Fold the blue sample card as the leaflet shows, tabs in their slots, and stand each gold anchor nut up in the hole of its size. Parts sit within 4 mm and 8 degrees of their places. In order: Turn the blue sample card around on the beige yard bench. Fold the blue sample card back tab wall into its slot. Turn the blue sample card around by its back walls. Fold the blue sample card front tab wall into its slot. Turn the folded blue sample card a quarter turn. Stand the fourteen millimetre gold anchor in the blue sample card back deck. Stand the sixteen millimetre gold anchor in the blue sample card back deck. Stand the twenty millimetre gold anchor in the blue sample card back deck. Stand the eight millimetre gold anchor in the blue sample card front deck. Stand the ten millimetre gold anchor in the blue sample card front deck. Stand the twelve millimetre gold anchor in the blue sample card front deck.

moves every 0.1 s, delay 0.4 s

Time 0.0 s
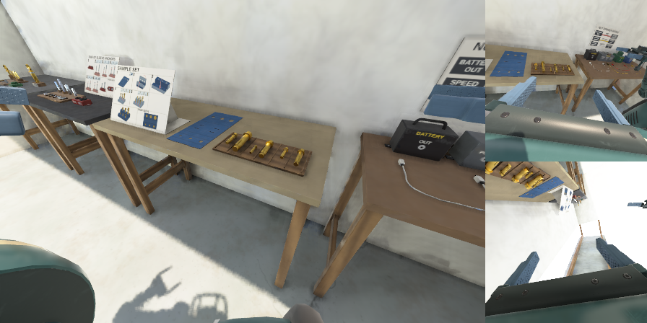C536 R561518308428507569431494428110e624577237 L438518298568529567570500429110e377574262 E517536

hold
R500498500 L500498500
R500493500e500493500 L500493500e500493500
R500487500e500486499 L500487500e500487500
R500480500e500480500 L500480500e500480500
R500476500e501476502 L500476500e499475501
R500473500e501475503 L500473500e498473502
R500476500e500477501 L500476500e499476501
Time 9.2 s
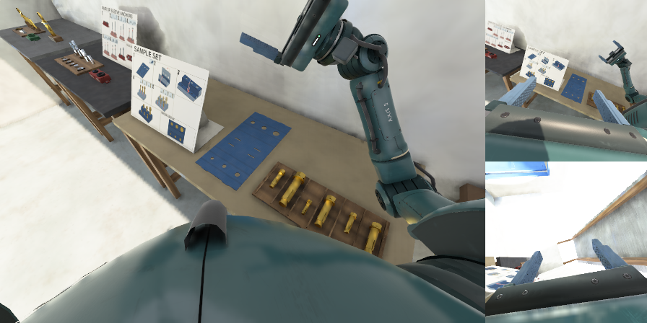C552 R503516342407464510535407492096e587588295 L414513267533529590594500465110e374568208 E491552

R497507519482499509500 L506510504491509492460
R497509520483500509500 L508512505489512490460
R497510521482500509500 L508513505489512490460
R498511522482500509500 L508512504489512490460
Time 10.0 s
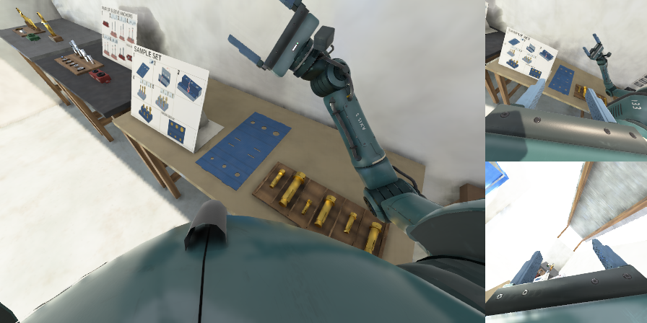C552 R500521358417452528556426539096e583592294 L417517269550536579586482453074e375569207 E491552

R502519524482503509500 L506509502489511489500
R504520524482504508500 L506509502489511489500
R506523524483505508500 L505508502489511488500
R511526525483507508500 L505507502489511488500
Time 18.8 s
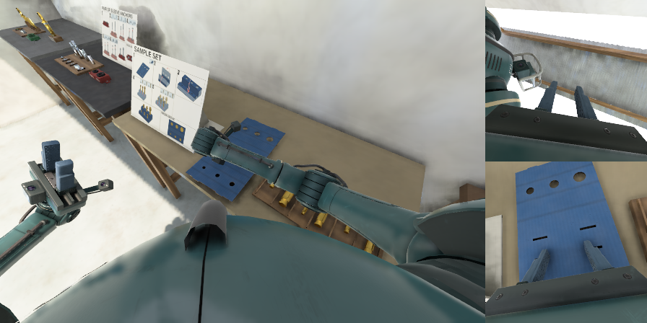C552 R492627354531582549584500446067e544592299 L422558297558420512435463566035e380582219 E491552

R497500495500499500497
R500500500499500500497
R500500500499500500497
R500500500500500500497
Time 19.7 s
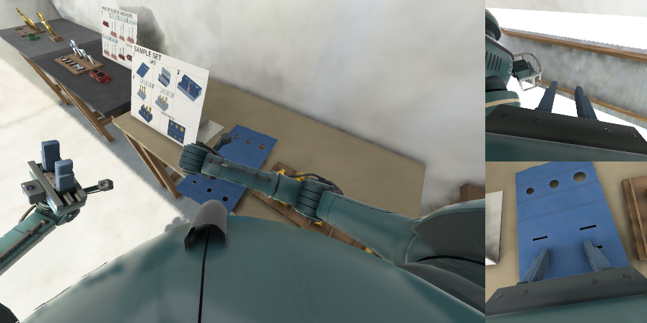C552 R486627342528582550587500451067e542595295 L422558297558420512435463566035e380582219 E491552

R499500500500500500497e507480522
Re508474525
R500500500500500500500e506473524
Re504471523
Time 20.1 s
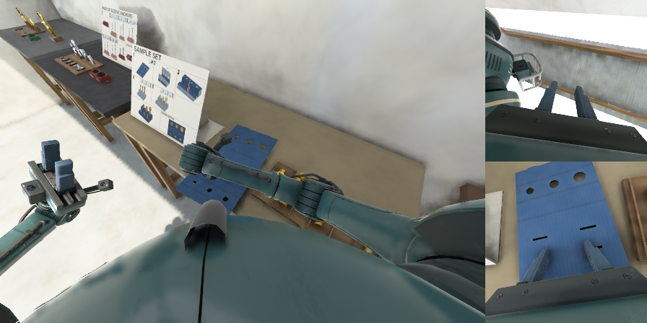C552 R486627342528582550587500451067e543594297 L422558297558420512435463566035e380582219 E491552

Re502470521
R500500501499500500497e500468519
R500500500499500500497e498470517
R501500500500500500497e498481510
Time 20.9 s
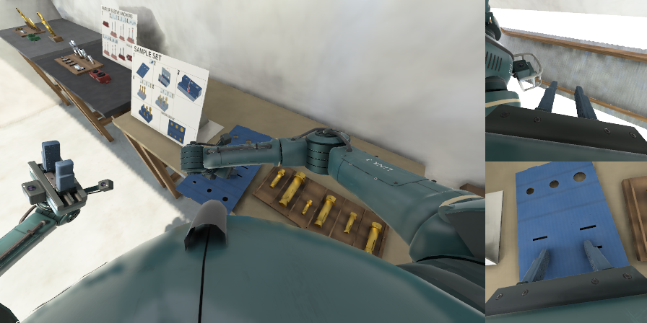C552 R486627342528582550587500451067e545573312 L422558297558420512435463566035e380582219 E491552

R498500495500499500497 L500502502498501499500
R493500484500497500497 L501508506493502496500
R486500472500495500497 L501513510488503494500
R482500464500494500497 L500516511486503493500
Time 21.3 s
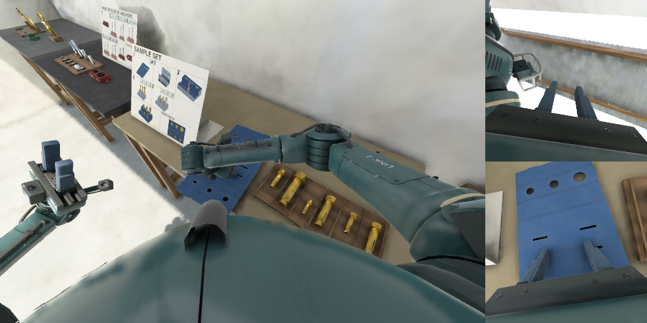C552 R486627342528582551587500451067e545571313 L422558297558420512435463566035e380582219 E491552

R482499460500493500500 L498517511486502493500
R484499458500492500500e486505494 L498518510486502494500
R486500456500491500497e486505494 L497518509486501494500
R489500456500489500497e488506493 L497519508486501494500
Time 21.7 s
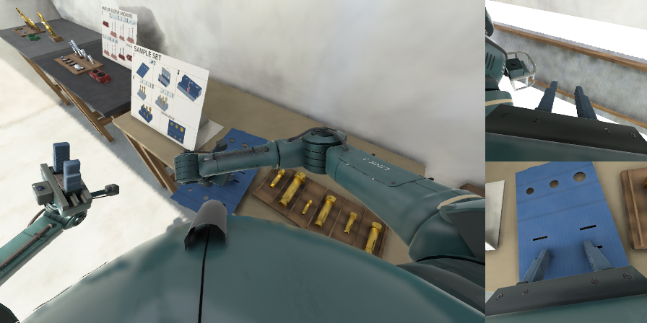C552 R482627334525582552590500456067e543572312 L422561300554418519435474572035e381583219 E491552

R493500456500487500497e492507494 L497519508486502494500
R498500458500485500497e494499499 L497519508486502494500
R504500463499483500500e497491504 L497519508486502494500
R509500473499482500500e505489507 L497519507486502494500
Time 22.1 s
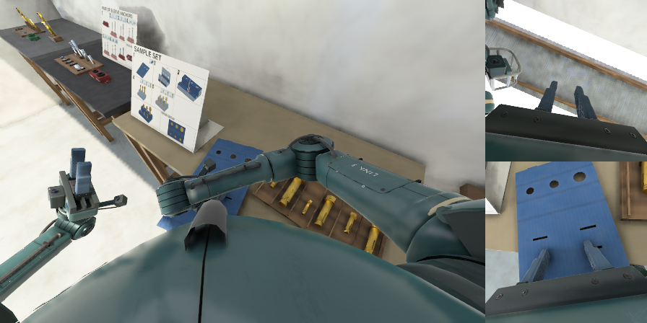C552 R476627317519582555594500467067e538575310 L421569304547419535435496576035e382585217 E491552

R512500483500482500500e513491508 L497519507486502494500
R512500490500481500500e516490509 L497519506486502494500
R511500495500481499500 L496518506486501494500
R508500498500481499500 L496518505486501494500
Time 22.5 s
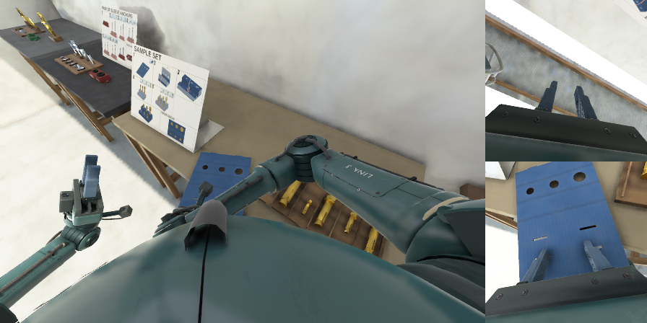C552 R477627299504582558600501493067e536574310 L420578308540424551439519577035e383585214 E491552

R505500499500481500500 L497518505486502493500
R502500500500481500500 L497519504486502493500
R499500500500482500500 L496518504486502493500
R496500499500481500500 L496517504486502493500
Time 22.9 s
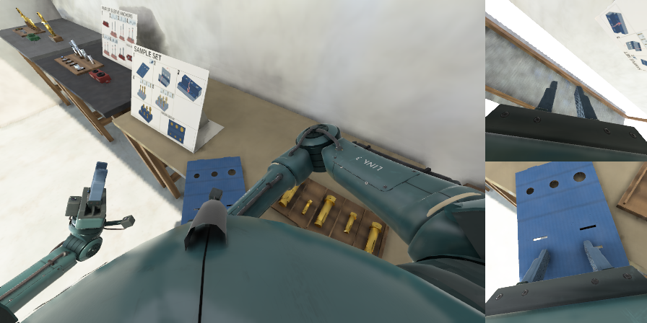C552 R481627296491582557599500517067e541570313 L418584310536431563442537573035e382584212 E491552

R492500499500481500500 L496517503487501493500
R488500501500481500500 L496517503487501493500
R482499504500481500500 L496517502487501492500
R475500509500481500500 L496516502487502492500
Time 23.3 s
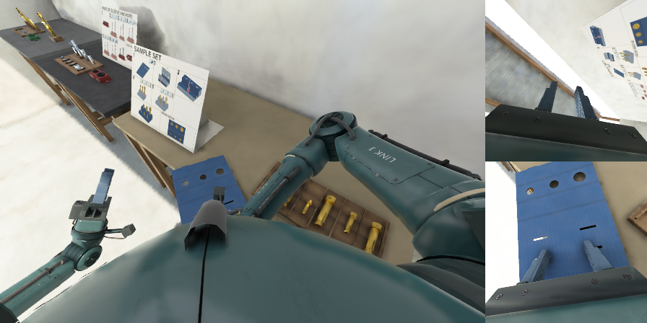C552 R481627296474582551589500546067e549564317 L417593312531444577450559563035e381582210 E491552

R469500515500482501500 L497515501487502492500
R465500522500484501500 L497515501487501492500
R466499527499485500500e491482503 L497515500487501491500
R469499532500486500500e491480503 L497513500488501491500
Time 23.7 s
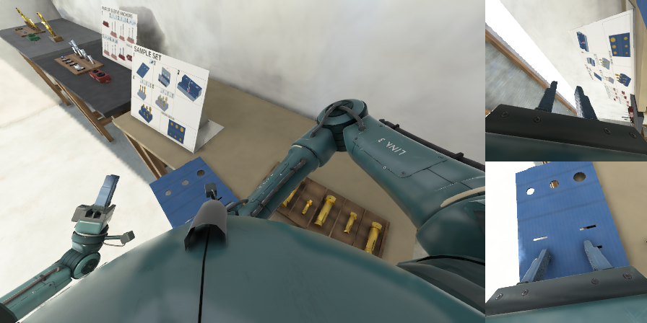C552 R474627298461582542573499568067e550558319 L415600313526456586459575552035e380580208 E491552

R477499536500485501500e496478503 L497513500488501491500
R490501539500483500500 L498513500487501491500
R504500539500482500500 L498513499487501491500
R516500536500483501497 L498513498488501491500
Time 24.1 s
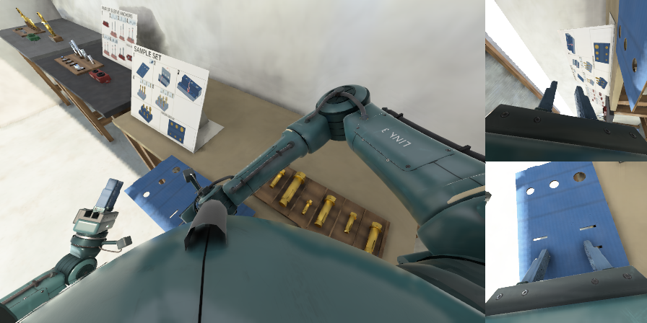C552 R460627308453582532556500583067e547551320 L414606313523469592470588537035e379577207 E491552

R522500530500485501497 L498512497489500490500
R522501523500488500497e508476500 L499512497488500490500
R516504516500492500497e506490500 L499512496488500491500
R508511508500496500497e506508501 L498511496489500491500
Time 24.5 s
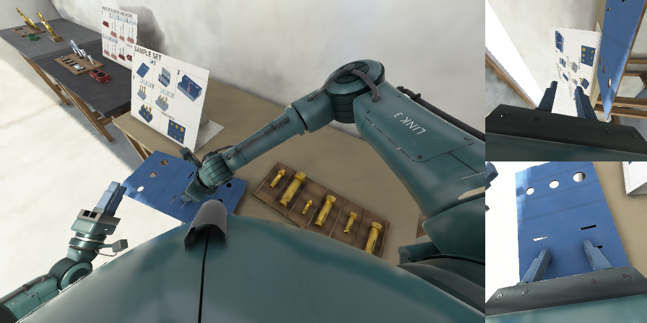C552 R459628322447582521536500593067e549543321 L413611312521481596481595523035e377574206 E491552

R503513503e503514501 L499509497491500492500
R501509500e501509500
R501506500
L499500501
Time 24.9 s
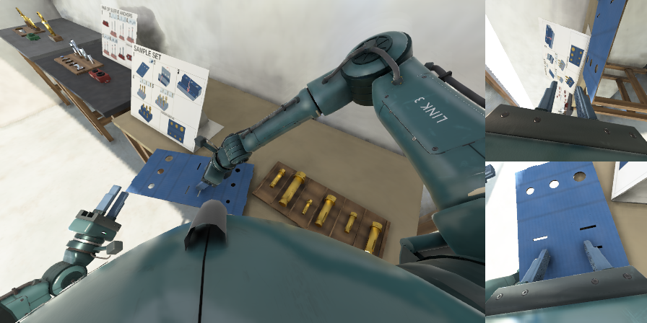C552 R466630331444582512521500598067e554536322 L412616311519496598496600505035e375570206 E491552

hold
hold
L497512503
L494524505500501500500
L492532508500502500500
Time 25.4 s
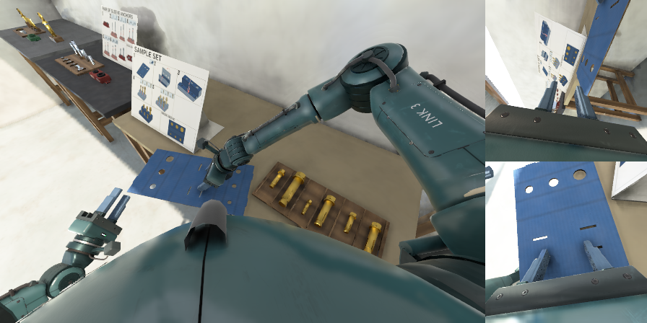C552 R466631332443581512521500598067e555538322 L412618311519500598500600500035e375569206 E491552

L492531511
L497523516499501500500
L502512521
L504505523
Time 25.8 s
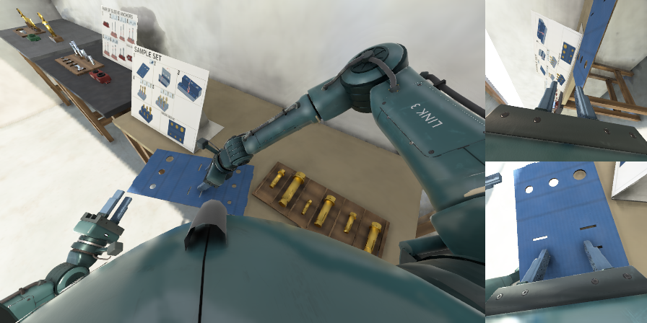C552 R466631332443581512521500598067e555538322 L410625312521499598500600501035e377575208 E491552

L504503522
L503501514
hold
hold
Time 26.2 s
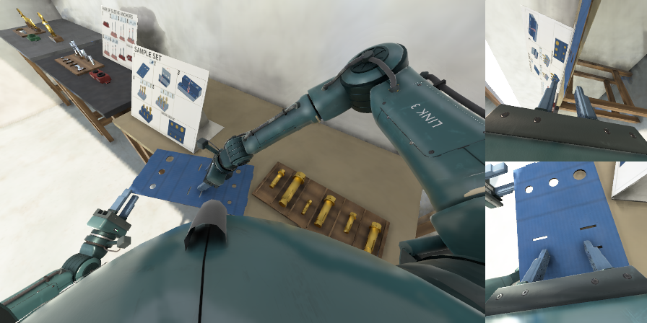C552 R466631332443581512521500598067e555538322 L409632319522500598500600500035e380581211 E491552

L500501500500500500466
hold
hold
hold
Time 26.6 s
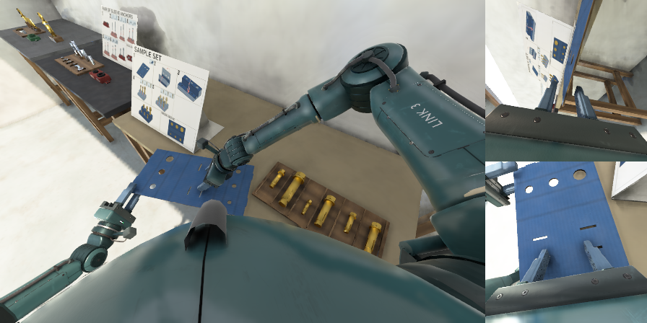C552 R466631332443581512521500598067e555538322 L410632324522500598500600500035e382584215 E491552

hold
hold
hold
hold
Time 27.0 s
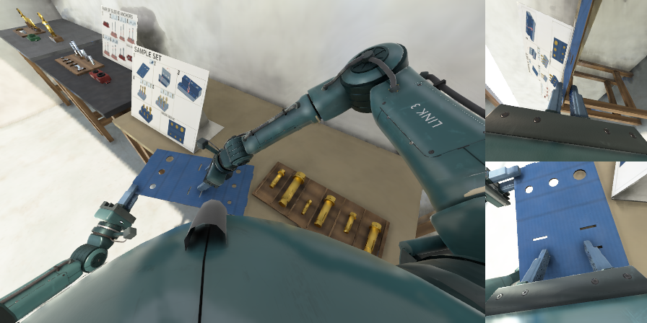C552 R466631332443581512521500598067e555538322 L410632324522500598500600500006e382584214 E491552

L500495500502500508500
L500489500503500516500
L501487500504500519500
L501487500505500519500
L502487500505500520500
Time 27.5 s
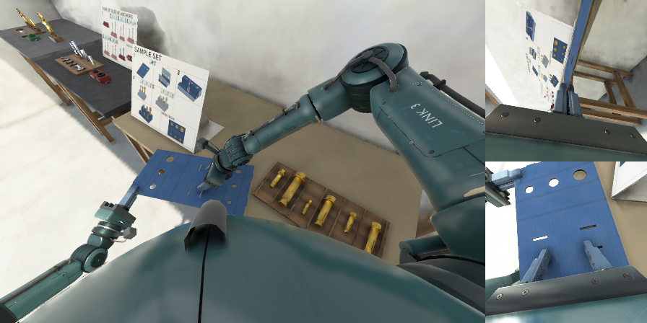C552 R466631332443581512521500598067e555538322 L410632324522500598499600500002e382584214 E491552

L503487500505500520500
L503487500505500520500
L504488499505500520500
L504488499505500520500
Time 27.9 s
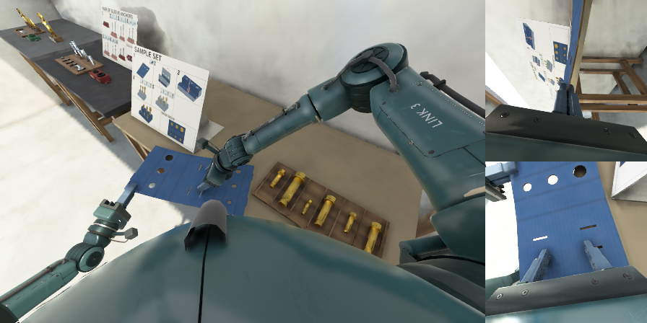C552 R466631332443581512521500598067e555538322 L411627324522500598475597505002e381583212 E491552

L505488499505500521500
L506489499505500521500
L506489499505500521500
L507489498505500520500
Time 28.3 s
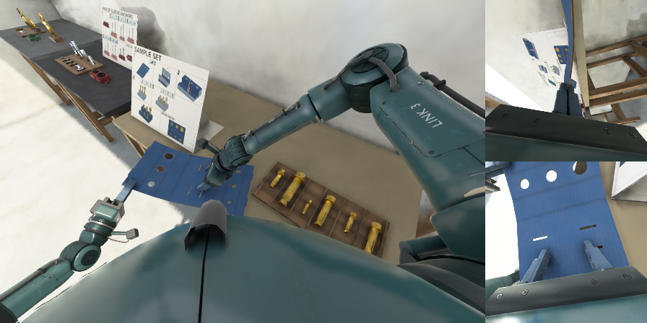C552 R466631332443581512521500598067e555538322 L412622323522500598449585511002e382582208 E491552

L508490498505500520500
L508491498505500521500
L509491498505500521500
L509492498505500520500
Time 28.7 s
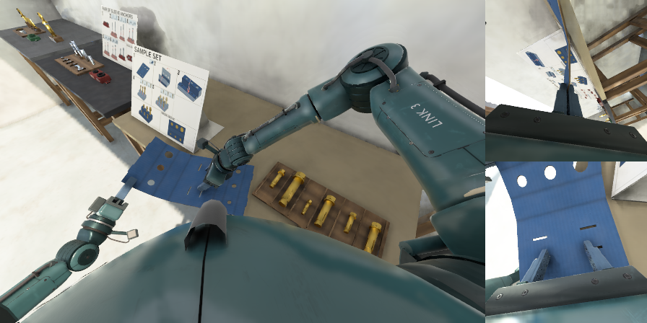C552 R466631332443581512521500598067e555538322 L415617323522500598427566516002e384584204 E491552

L510493498505501520500
L510493498505501521500
L511493497505500521500
L511494497505500520500
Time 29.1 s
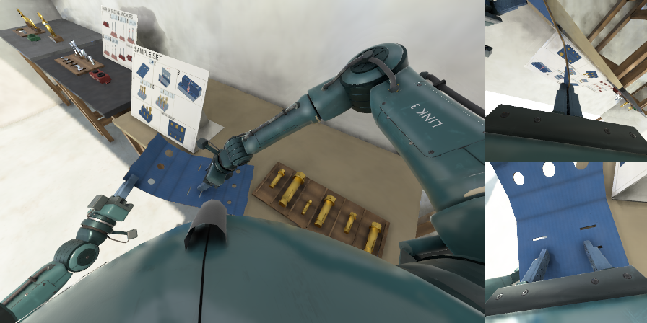C552 R466631332443581512521500598067e555538322 L418613322521500598411542519002e388587200 E491552

L511495497505501520500
L511495498505501521500
L511495497505501521500
L512496497505501520500
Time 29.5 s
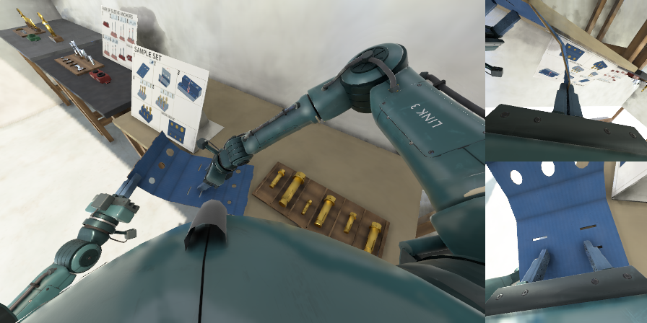C552 R466631332443581512521500598067e555538322 L422609321521500598403514521002e394591196 E491552

L512497497505501520500
L512497497505501520500
L512497497505501520500
L512498497505501520500
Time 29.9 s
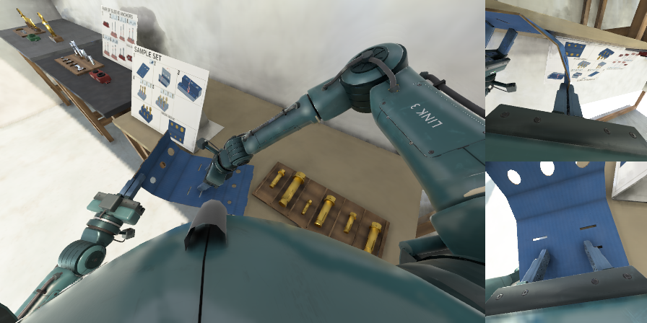C552 R466631331443581512521500598067e555538322 L427607320521500598404480521002e402595193 E491552

L512499497505501521500
L512500497505501521500
L511501497505501520500
L511502497505501520500
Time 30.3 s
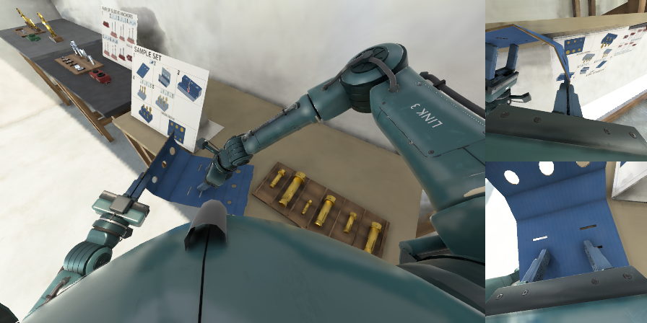C552 R466631331443581512521500598067e555538322 L432606319521500598412457519002e406597192 E491552

L512502497505501520500
L512502497505501521500
L511502497505501521500
L510503497505501520500
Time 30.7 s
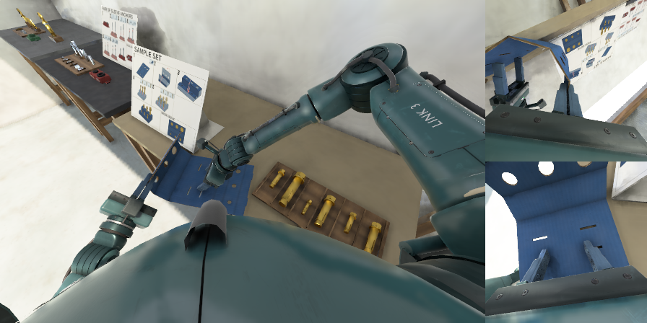C552 R466631331443581512521500598067e555538322 L436606318521500598428432515002e411599191 E491552

L510504497505501520500
L510505497505502520500
L510505497505502521500
L510505496505502520500
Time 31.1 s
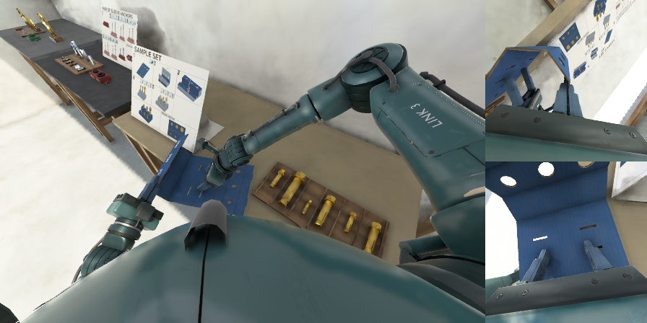C552 R466631331443581512521500598067e555538322 L441607317521500598454412510002e417601189 E491552

L509505497504502520500
L509506497504502520500
L509507497505502521500
L508508497505502521500
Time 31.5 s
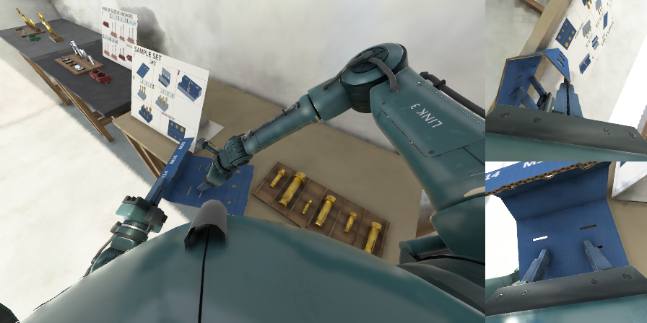C552 R466631331443581512521500598067e555538322 L445609316521500598481402504002e421602188 E491552

L508507497504501520500
L507507497504501520500
L506508497504501520500
L506509497504501521500
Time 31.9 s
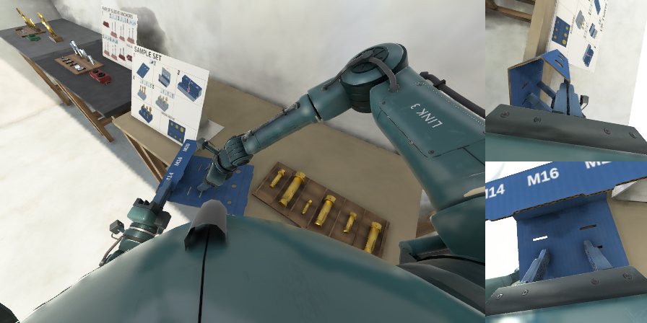C552 R466631331443581512521500598067e555538322 L448611316521500598506400499002e424603188 E491552

L505509497504501521500
L505509497504501520500
L504509497504501520500e503500498
L504509497504501520500e503500499
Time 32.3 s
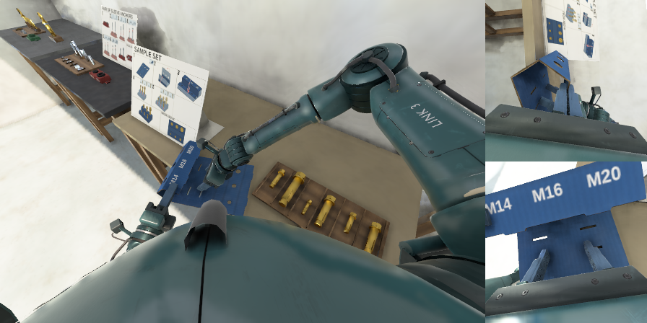C552 R466631331443581512521500598067e555538322 L451614315521500598537407492002e429604187 E491552

L503508497504501520500e505500498
L503509497504501521500e508500498
L503509497504501521500e509500498
L503509497504501520500
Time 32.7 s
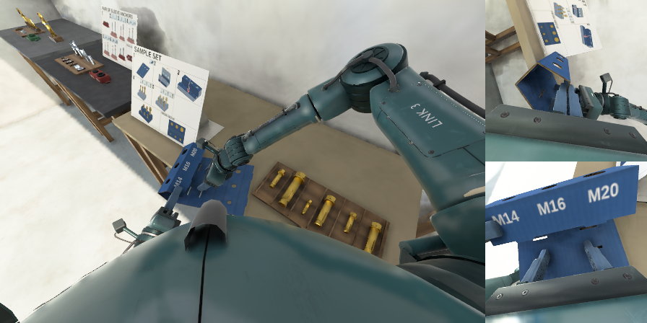C552 R466631331443581512521500598067e555538322 L453616315521500598559420487002e432604187 E491552

L503510497504501520500
L502510497504501520500
L502510498504501521500
L502510498504501521500
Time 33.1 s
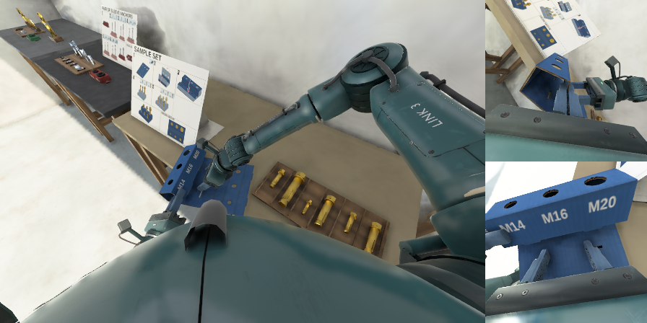C552 R466631331443581512521500598067e555538322 L454620314521500598581444483002e437605187 E491552

L501509498504501520500
L501509498504501520500
L501509497504501519500
L500508498502501513500
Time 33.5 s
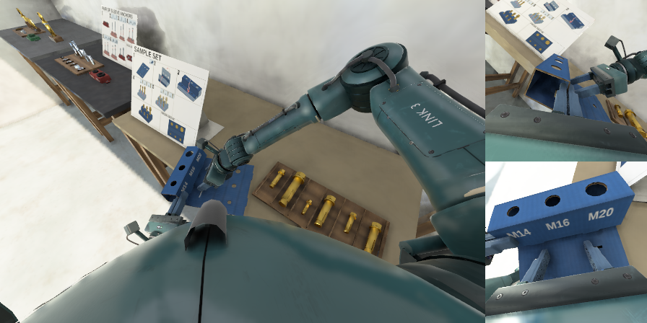C552 R466631331443581512521500598067e555538322 L455623314521500598592468480002e441605187 E491552

L499508498
hold
hold
L497507499
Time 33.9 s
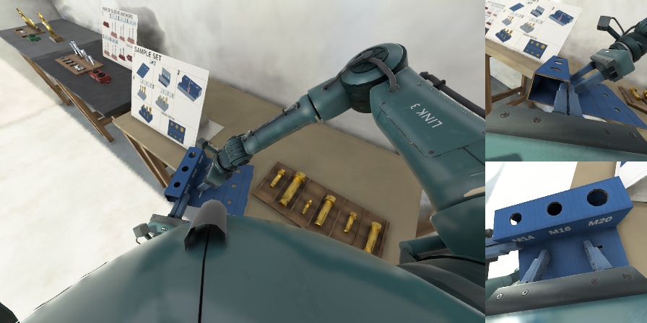C552 R466631332443581513521499598067e555538322 L456625314521499598598495479002e447606188 E491552

L496505499
L495505499
L494505499
L492506500
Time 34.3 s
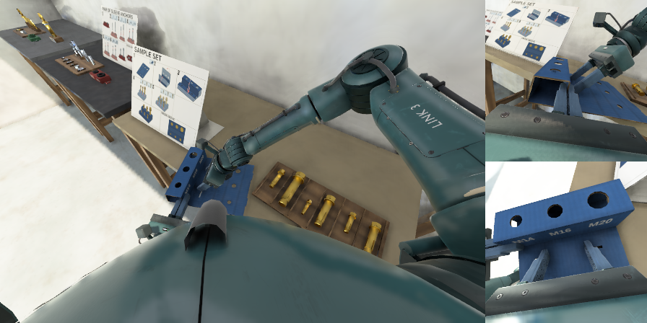C552 R466631332443581513521499598067e555539322 L456625314522499598598500478002e448606188 E491552

L492505500
L492505500
L493505500
L493505500
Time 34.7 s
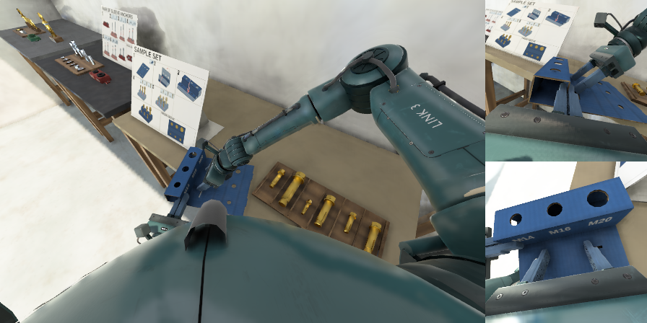C552 R466630331443581513521499598067e555538322 L455625314522499598598500478002e446606188 E491552

L492504500
hold
hold
hold
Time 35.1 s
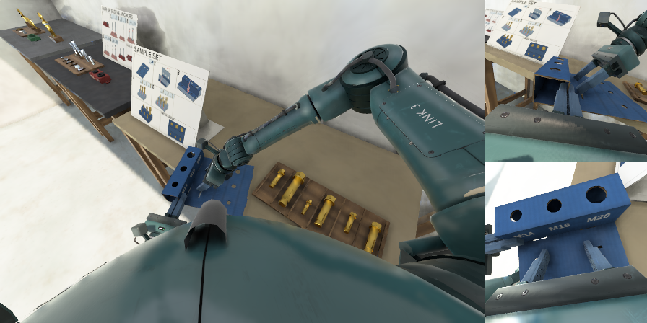C552 R466631331443581512522500598067e555538322 L453626315522500598597501478002e444606188 E491552

L498502498
R504506500500499498513 L502501497500499500520
hold
hold
hold
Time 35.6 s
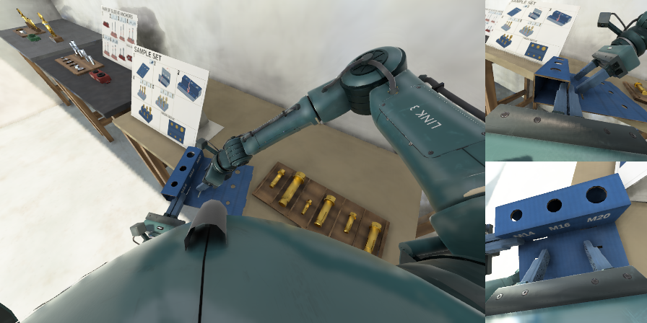C552 R465631331442581513522500598067e555539322 L453626315523500597597501477002e443606189 E491552

hold
L501500501
R502504499499499498500 L500500500
R503492498500494496500e492480499 L499500496
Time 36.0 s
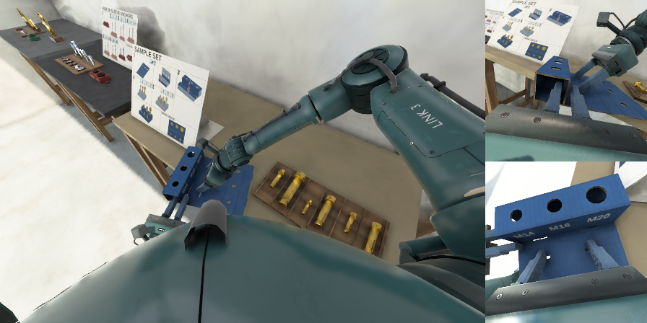C552 R466630332443581513521500598080e555538322 L453626314522500598598501478022e445606188 E491552

R503478498503489495500e493468498 L498500490
R502466498504486494500e500467497 L497500486
R502464497504484493500e510481498 L497499485499500498500
R499474497504482493500 L497501486498502492500
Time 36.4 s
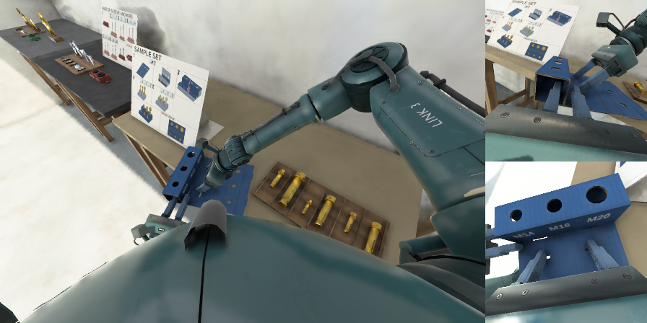C552 R466630331443582512520500598080e554538322 L453626314522500598598501478022e445606188 E491552

R496483498504481494500 L497500486496504486512
R493492500504481493500 L496498486495505482500
R493497501504482493500 L495495488495505481500
R492500501505482493500 L493490493495505481500
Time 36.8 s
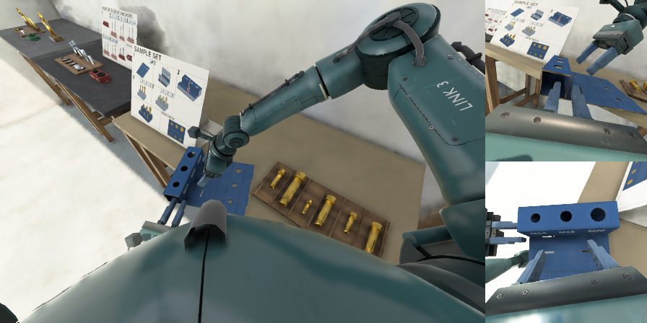C552 R467616330450587504496493600080e556526321 L452625307523500597597496477022e445602182 E491552

R492500501505482493500 L491485499494505481500
R491500502505482493500 L490481503494505482500
R491500502504482494500e481505499 L489480505494505482500
R492500502504482494500e480502498 L488479507493505482500
